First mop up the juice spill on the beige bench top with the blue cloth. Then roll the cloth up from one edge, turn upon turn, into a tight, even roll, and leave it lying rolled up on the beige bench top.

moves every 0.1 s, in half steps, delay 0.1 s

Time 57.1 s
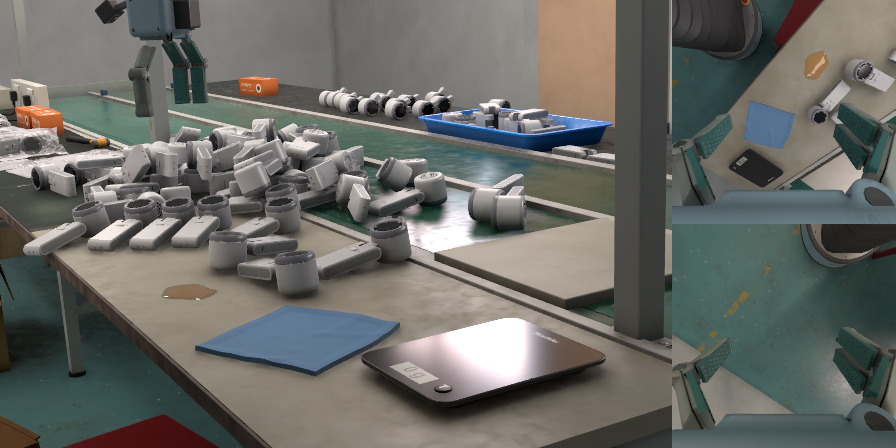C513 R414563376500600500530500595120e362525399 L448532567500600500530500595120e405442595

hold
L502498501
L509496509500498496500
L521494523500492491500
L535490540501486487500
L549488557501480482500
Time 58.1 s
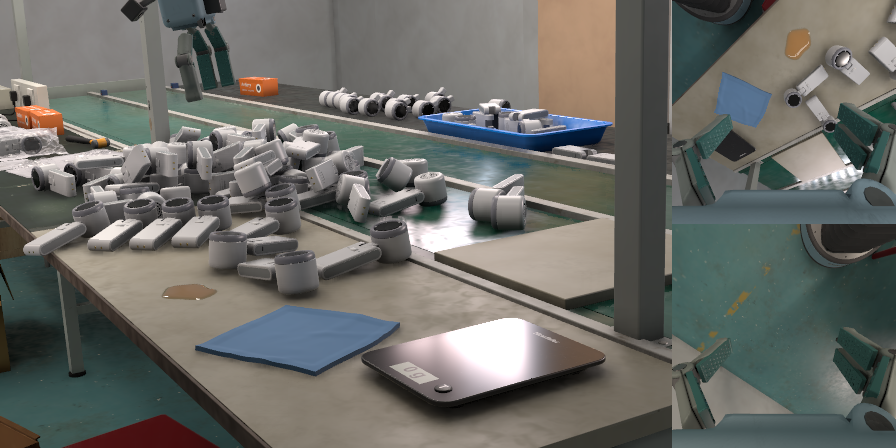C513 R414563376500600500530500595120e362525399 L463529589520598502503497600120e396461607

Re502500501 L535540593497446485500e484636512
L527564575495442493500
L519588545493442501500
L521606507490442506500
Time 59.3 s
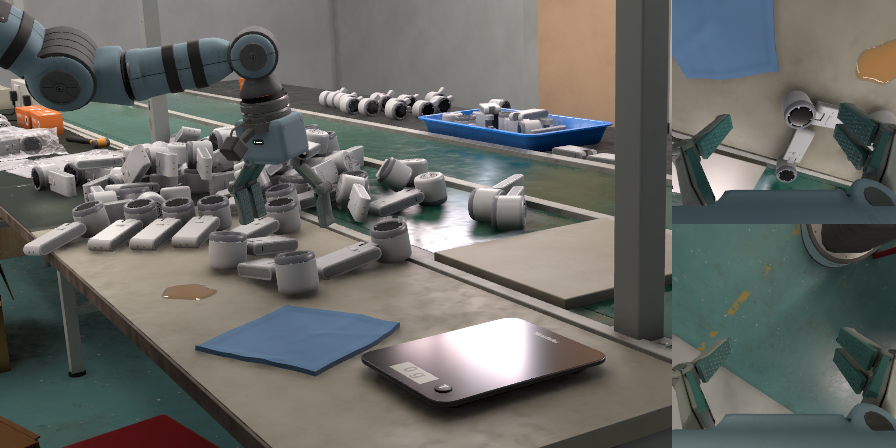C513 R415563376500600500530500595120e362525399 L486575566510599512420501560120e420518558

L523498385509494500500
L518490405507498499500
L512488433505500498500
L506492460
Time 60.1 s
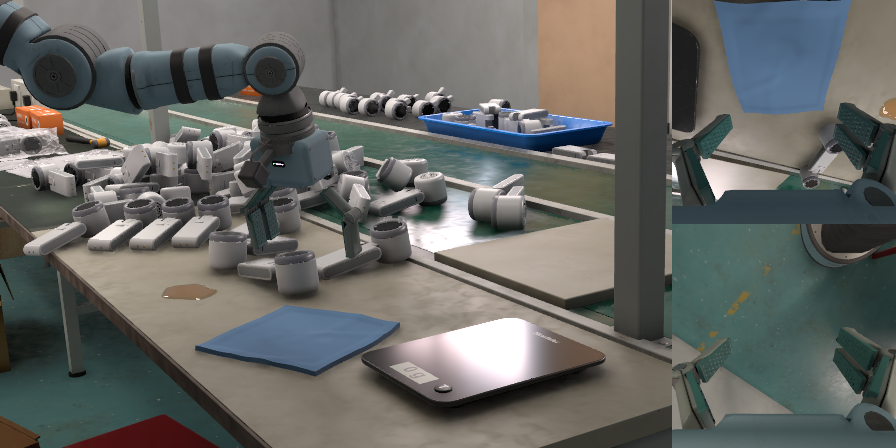C513 R415563376500600500530500595120e362525399 L490573543510598518419498558120e425515540

hold
R500508500e500508500 L500508500e500508500
R500522500e500524500 L500522500e500524500
R499540502e500540500 L500540500e500542500
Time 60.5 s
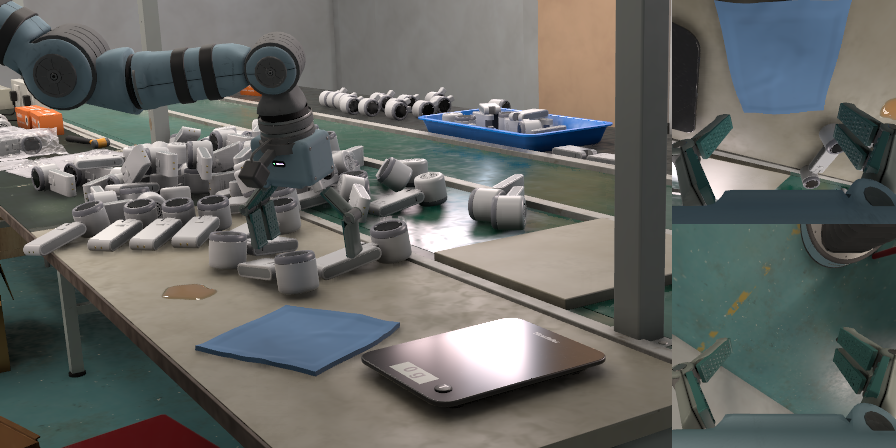C513 R415564376500600500530500595120e362527399 L490575543510598518419498558120e425516540

R500548500e500548500 L500548500e500548500
R500548500e500548500 L500548500e500548500
R500540500e501544498 L500540500e500546500
R498524499e501528498 L500524500e500530500
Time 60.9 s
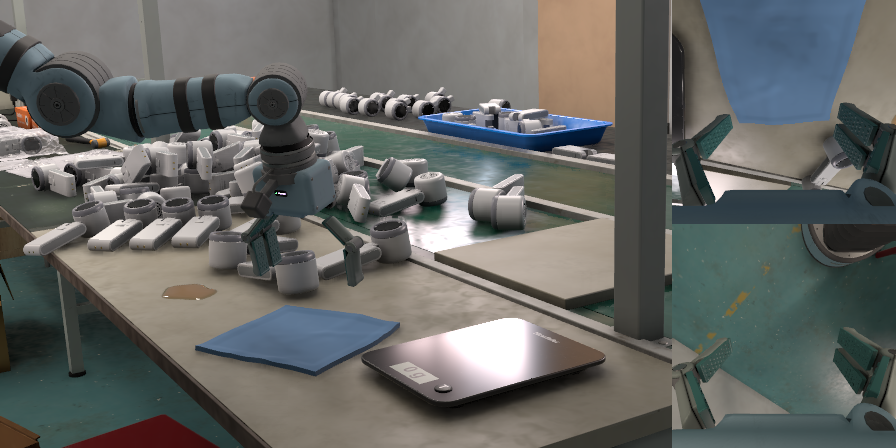C513 R415575376500600500530500595120e362537399 L490585543510598518419498558120e425526540

R498506499
R500498500
hold
hold
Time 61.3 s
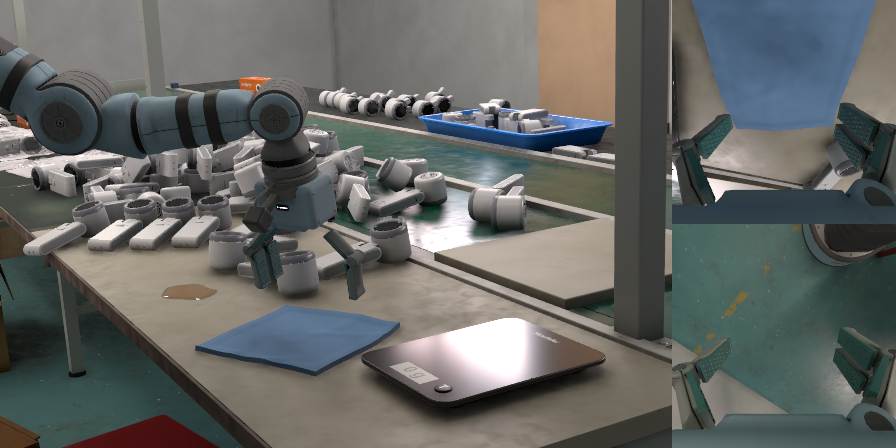C513 R414576376500600500530500595120e362538399 L490586543510598518419498558120e425527540

hold
L499522502500502500486
L499544502501504498480
L499550502
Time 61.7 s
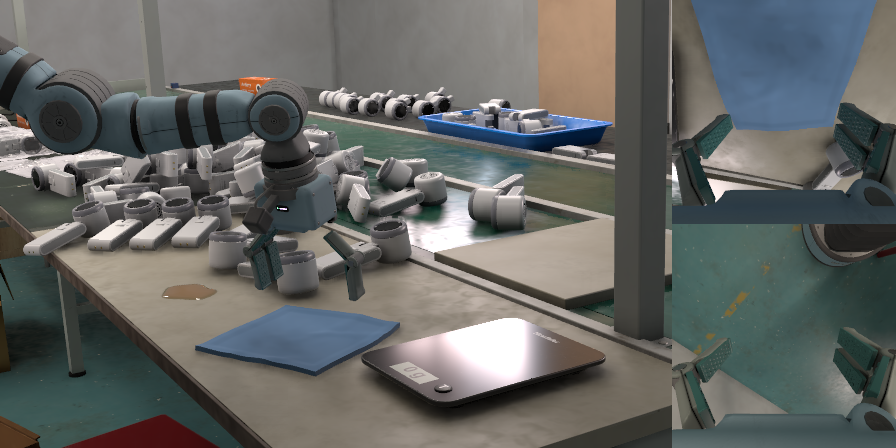C513 R414576376500600500530500595120e362538399 L490589544510598518419498559112e425527540

L500540500
L500530500
L500520500
L500512500
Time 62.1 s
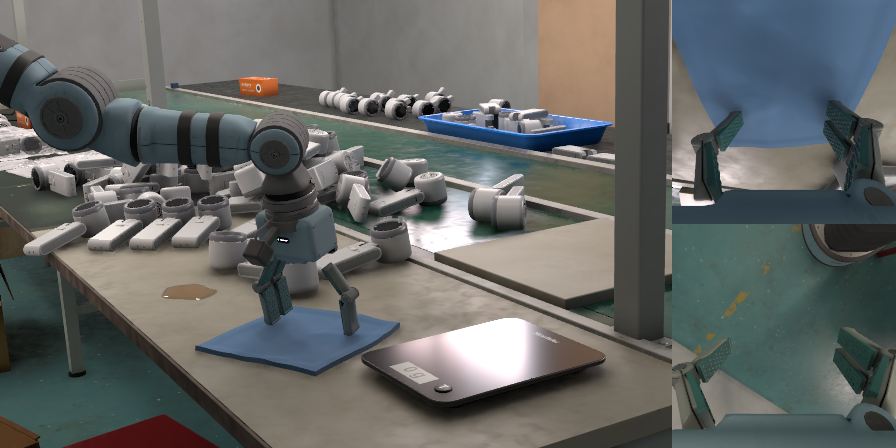C513 R415576376500600500530500595120e362538399 L490597544511598518420498559100e426526539

L500506500500502500500
hold
hold
L479506518500510500500
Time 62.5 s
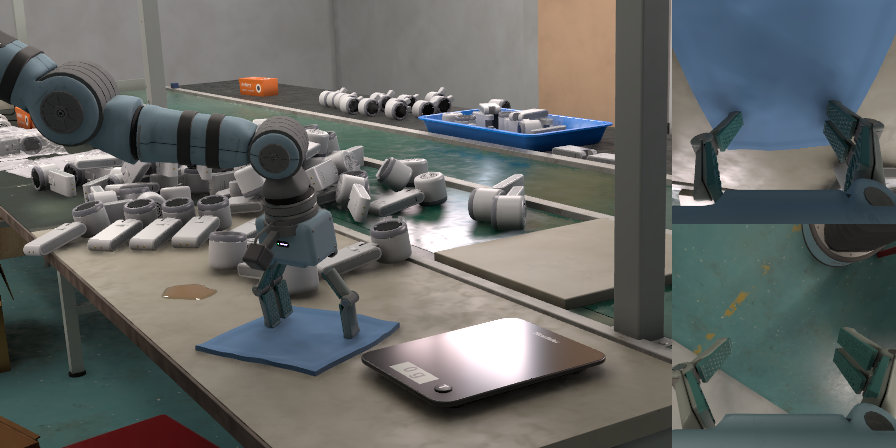C513 R414576376500600500530500595120e362538399 L490597544511598518420498560101e426525538

L455504537500522500500
L439504548500528500500
L439504548500528500500
L440504547501528503500
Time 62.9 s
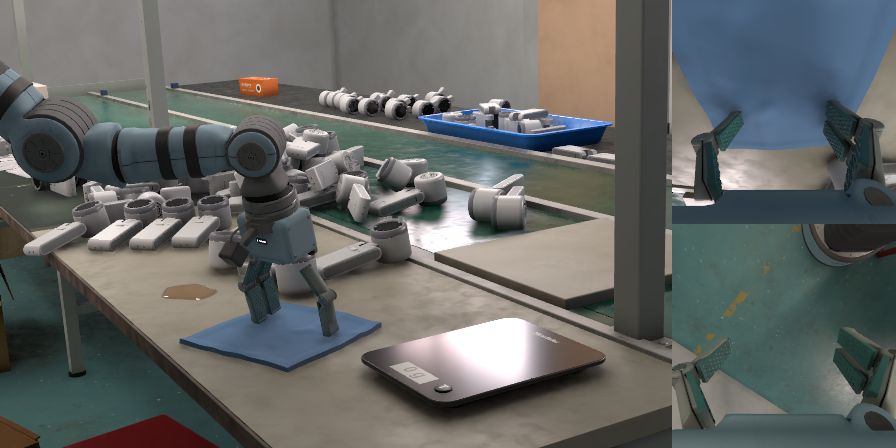C513 R415576376500600500530500595120e362538399 L482597550514598516429499571100e412540550

L441504545501528503500
L442504543501528503500
L441504545501526503500
L445504545501524503500
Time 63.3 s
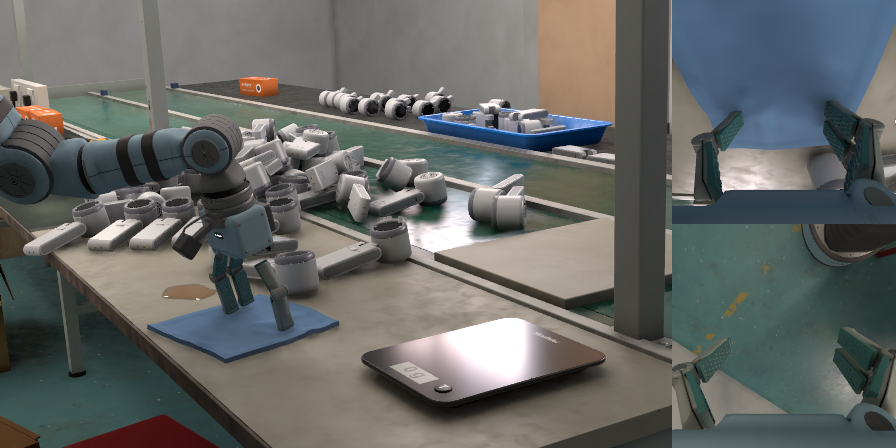C513 R414576376500600500530500595120e362538399 L470597559517598514445498583100e399545564

L451504546501518503500
L460504544501510503500
L465504542501506503500
L470504541
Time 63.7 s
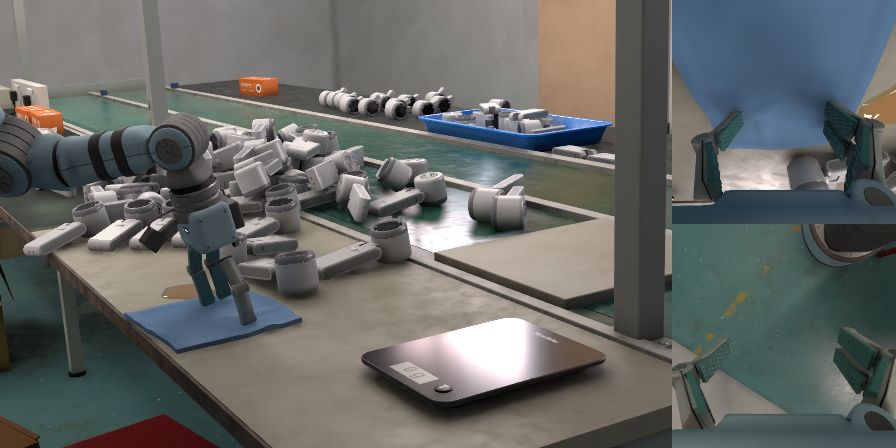C513 R414576376500600500530500595120e362538399 L461597567519597512454498589100e391543577

L470504543
L471502544
L471502544
L472504542
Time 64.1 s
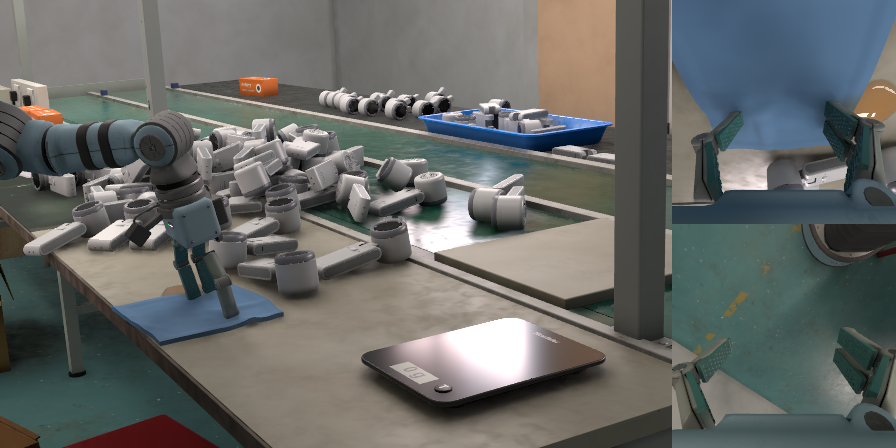C513 R414576376500600500530500595120e362538399 L455597576519598512455498589100e386538586

L472504542
L472502542
L469502544
L470504543
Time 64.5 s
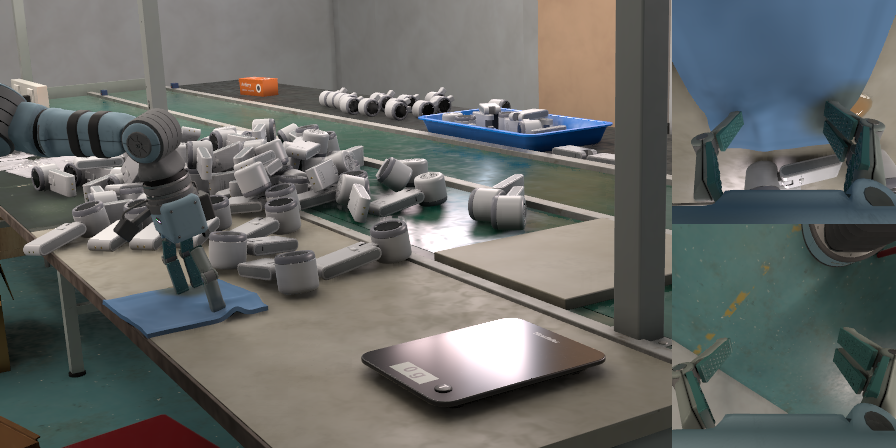C513 R414576376500600500530500595120e362538399 L450597583519598512455498589100e382531595

L471504544
L471502544
L470502545501500503500
L472504542
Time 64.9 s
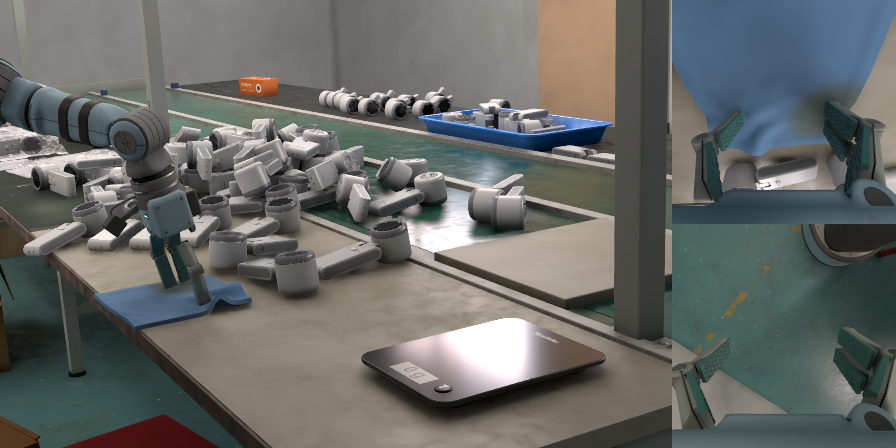C513 R414576376500600500530500595120e362538399 L444597591519598512455498589100e379520603

L473504540
L478502531
L484502521
L501502494
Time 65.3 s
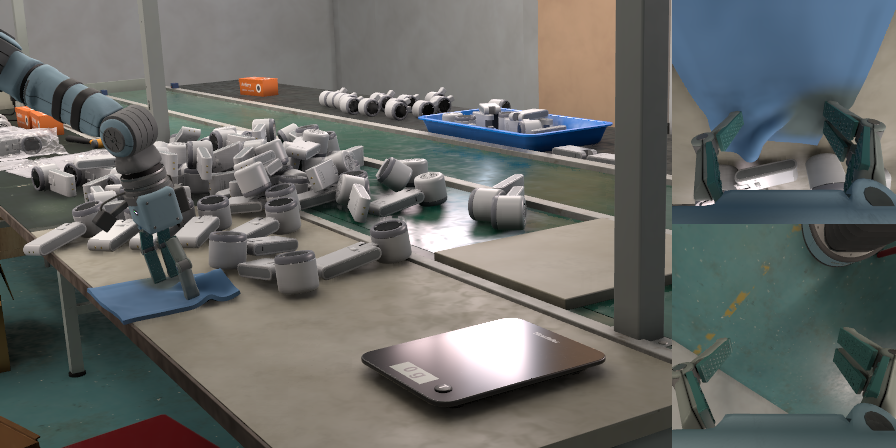C513 R414576376500600500530500595120e362538399 L440597598518598511455498589100e379512608

L519504469
L532504451
L535502446
L536504444
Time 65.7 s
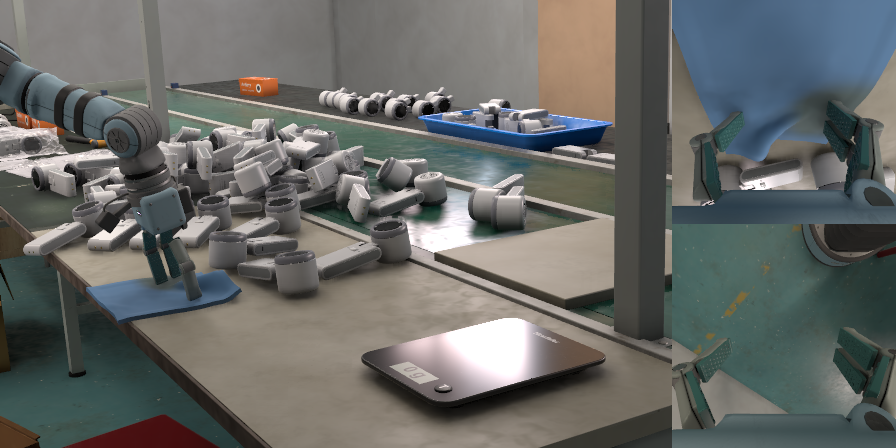C513 R414576376500600500530500595120e362538399 L444597592517598512455497589100e380524601

L535504446
L536502444
L536502447
L539502451
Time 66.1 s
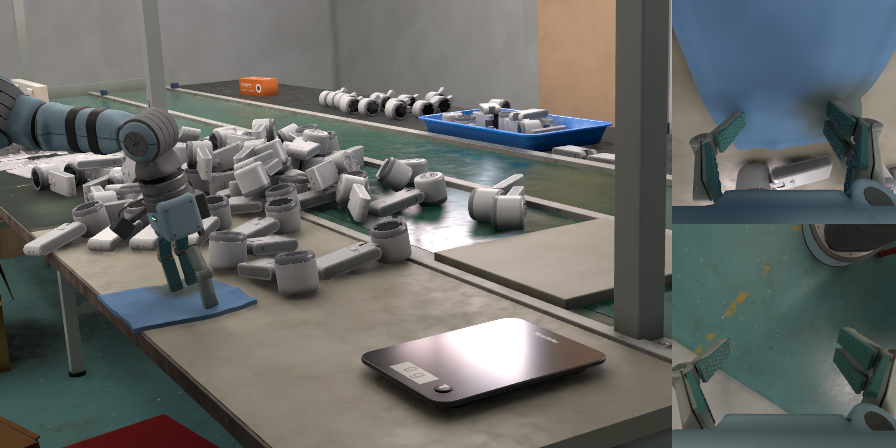C513 R414576376500600500531500595120e362538399 L452597581517598512455497589100e385535590

L541502452
L543502455
L543502460
L535502469
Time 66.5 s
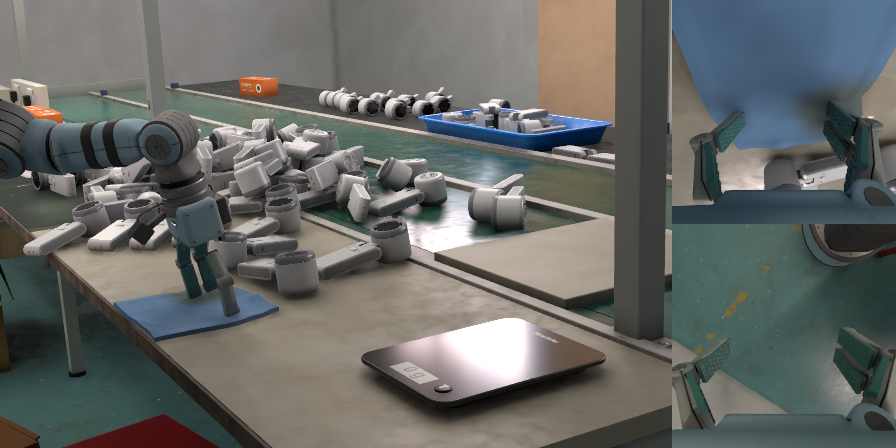C513 R414576376500600500530500595120e362538399 L459597573517598512455497589100e392542578

L523498479498500499490
L505482496496500503490
L483468514494500506490
L463468534490500513490
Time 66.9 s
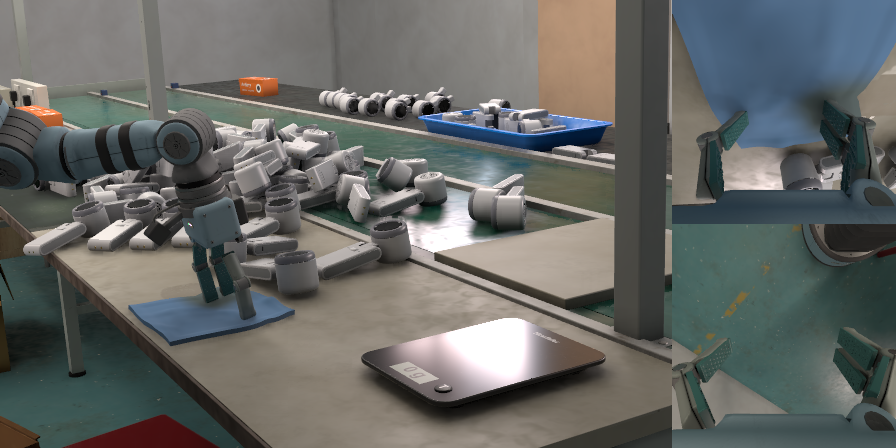C513 R415576376500600500530500595120e362538399 L462595570515598511455497589089e394541578

L449476547485500519460
L450482545486500522460
L456486538488500518471
L474492522493500512500
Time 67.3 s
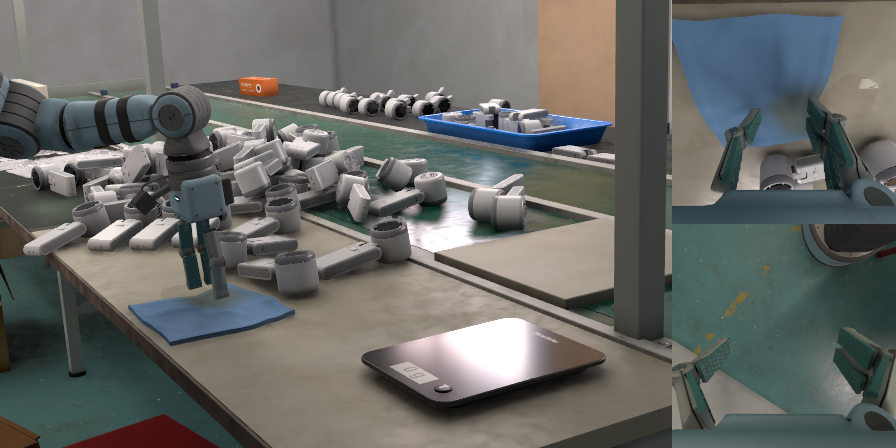C513 R414576376500600500530500595120e362538399 L452590579503600501455500589038e392531591

hold
hold
hold
L516504488504500493540
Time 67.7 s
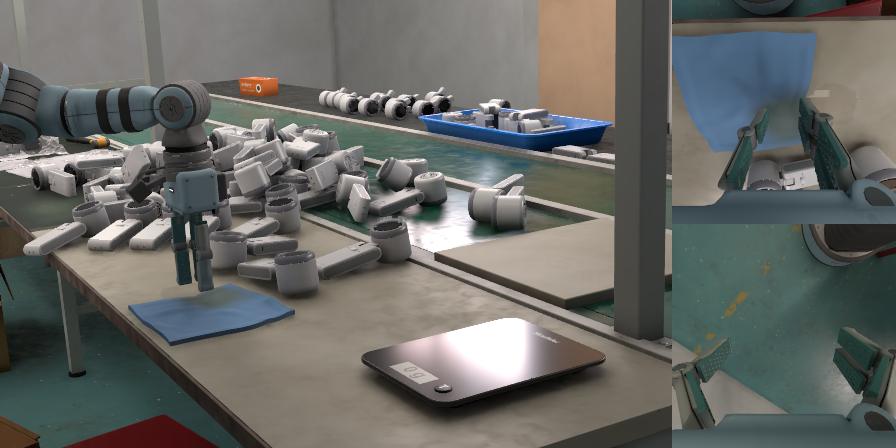C513 R415576376500600500530500595120e362538399 L451589580500600500455500589038e392530592

L533510477510500487540
L542514470511500483540
L543512467511500483540
L543512469510500483532
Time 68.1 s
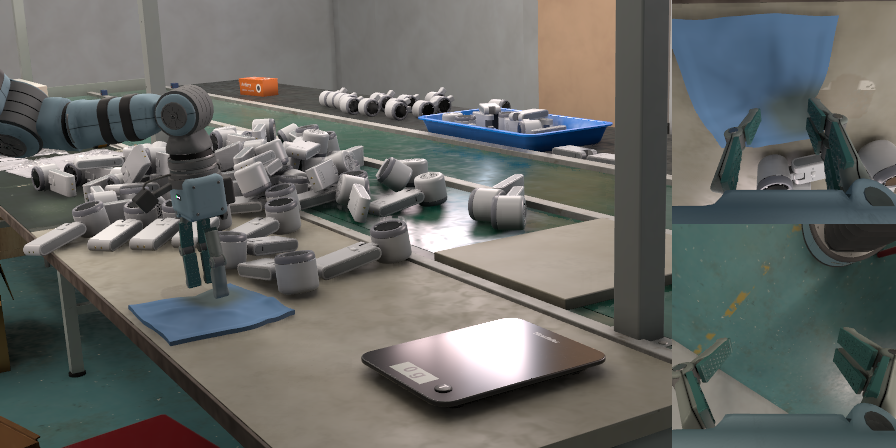C513 R414576376500600500530500595120e362538399 L457592576508599506455499589079e394537584

L538514473510500483500
L523516483507500488500
L509518491
L504518497
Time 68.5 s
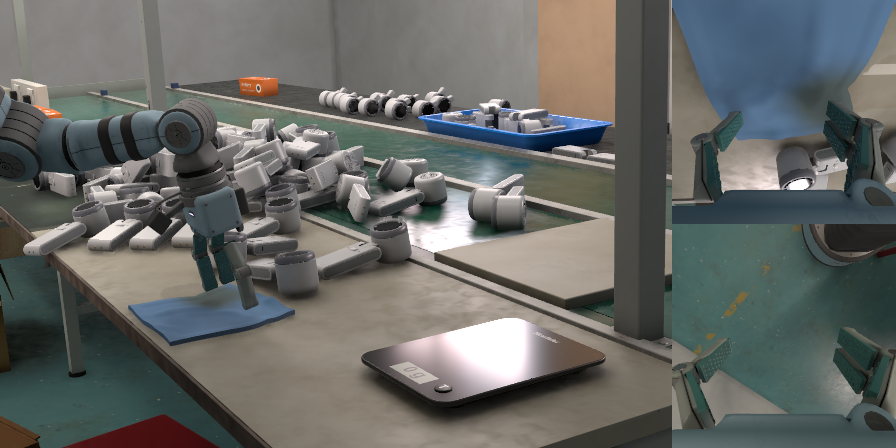C513 R415576376500600500530500595120e362538399 L464595571517598511455498589101e395541577

L498516503501500498500
L482510520
L465504538
L454504550
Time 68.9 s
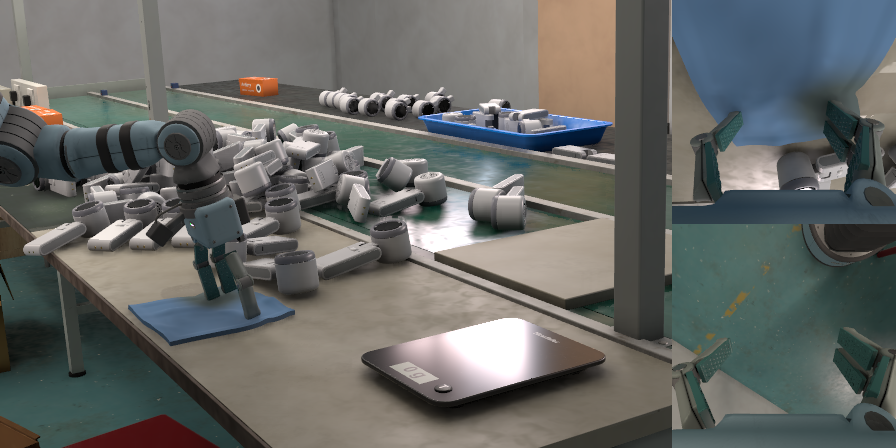C513 R415576376500600500531500595120e362538399 L461597574518598512455498589101e391540581

L453504552
L454504554
L460504551
L466502550501500503497
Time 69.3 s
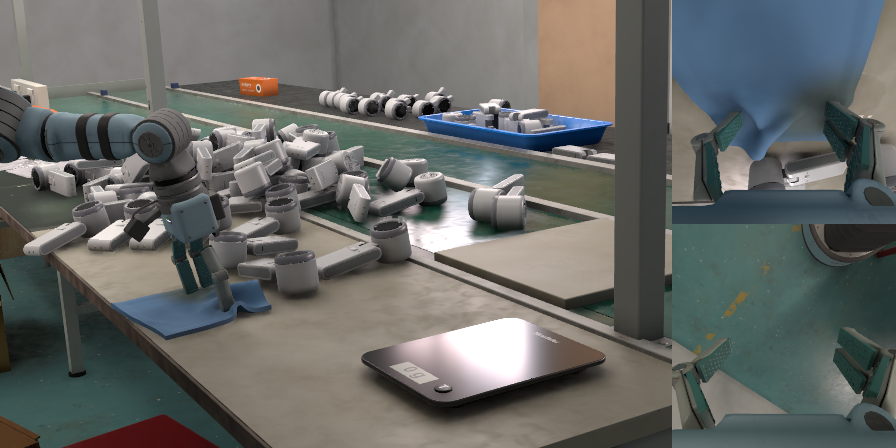C513 R414576376500600500530500595120e362538399 L453597583519598511455498589100e384532593

L468502549501500503496
L468504549
L469504547
L470504550
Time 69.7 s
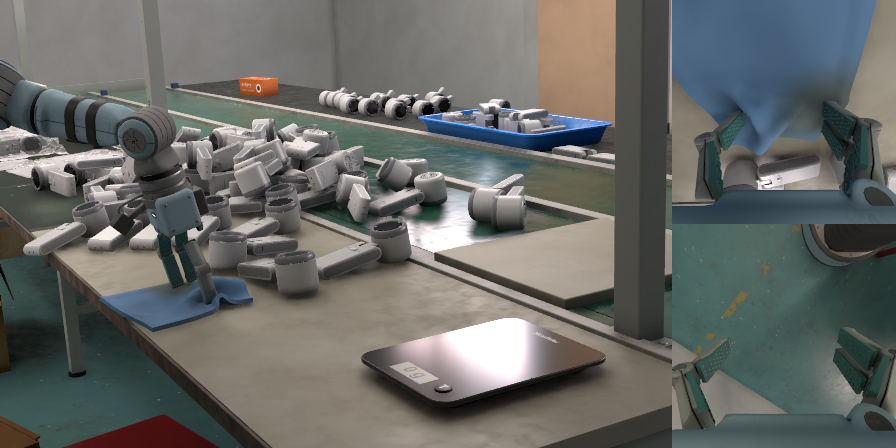C513 R414576376500600500530500595120e362538399 L447597592519598511455499589097e380522602

L470504550
L471504548
L472504546
L477504538
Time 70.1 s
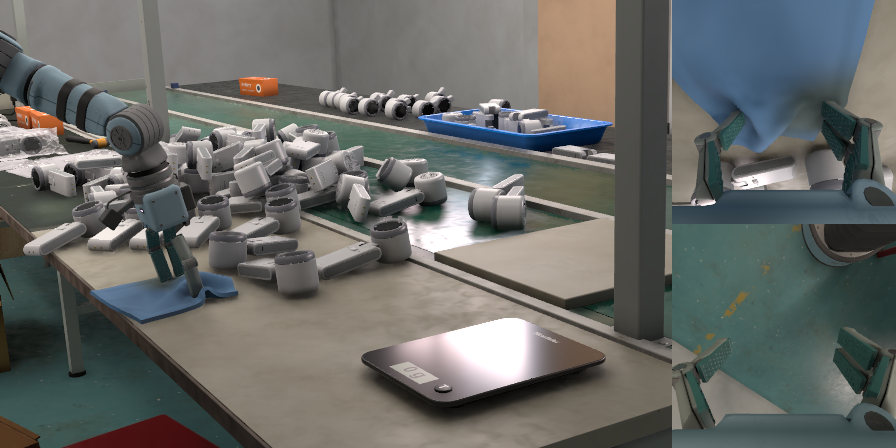C513 R414576376500600500530500595120e362538399 L441597602519598511455499589097e380510608

L485504524
L502504497
L519504469
L531504453
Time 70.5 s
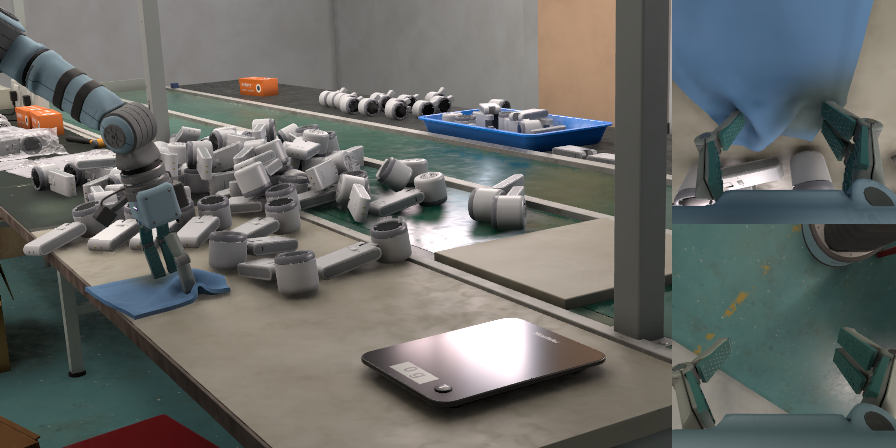C513 R414576376500600500530500595120e362538399 L441597602518598511455498589097e380511608

L536504444
L536504444
L536504442
L536504444
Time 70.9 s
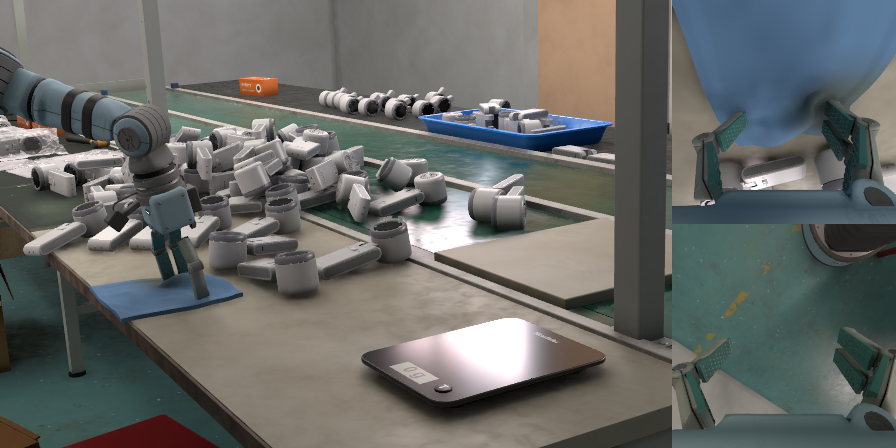C513 R414576376500600500531500595120e362538399 L448597591517598512455497589097e382526599

L536504444
L539504446
L540504449
L543504448
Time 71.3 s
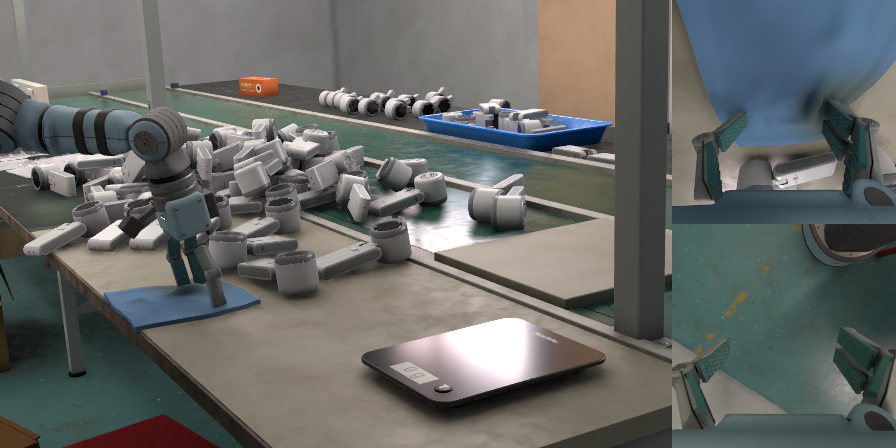C513 R414576376500600500530500595120e362538399 L455597581517598512455497589097e387536588

L543504451
L545504452
L544502454
L537502463
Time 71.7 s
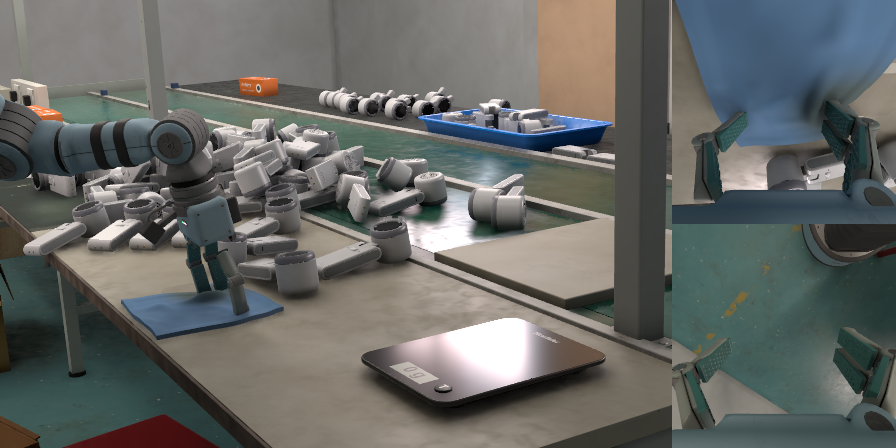C513 R414576376500600500530500595120e362538399 L463597572517598512455497589097e395542576

L526502473
L511496492
L495488513498500499490
L478478527496500503490
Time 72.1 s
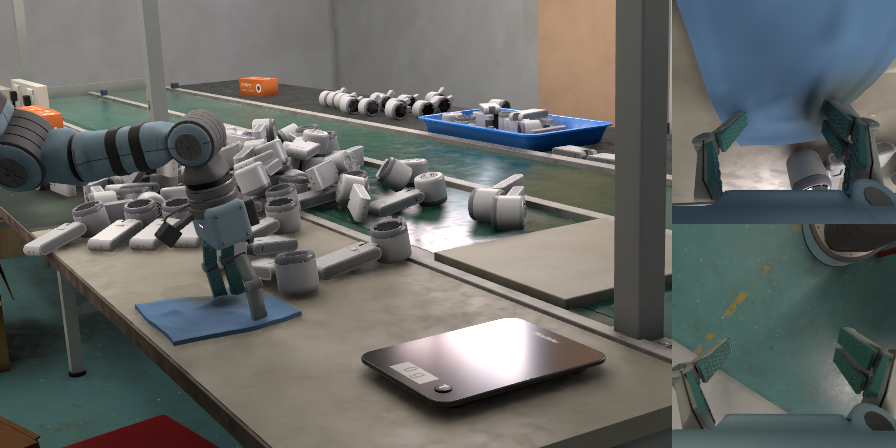C513 R414576376500600500530500595120e362538399 L466596569517598512455497589097e397542574

L464472532492500510490
L448474535489500517466
L440480538486500522460
L445486533487500520460
